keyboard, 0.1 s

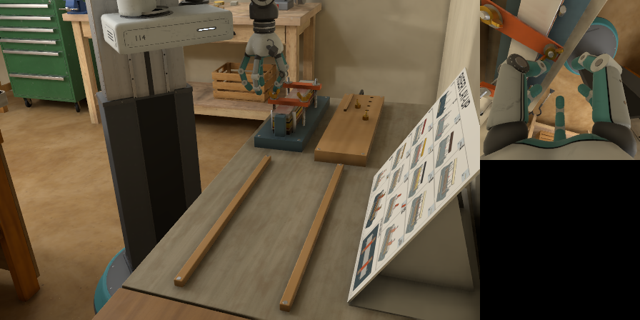R 53 396 1282, -1 100 -1, -73 0 69, 67, tips 0 -38 145, 41 -13 146, 25 35 147, -25 35 146, -41 -13 147. Camera 491, -2 44 90, 100 5 0

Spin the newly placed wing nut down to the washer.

> d2 s7 z2
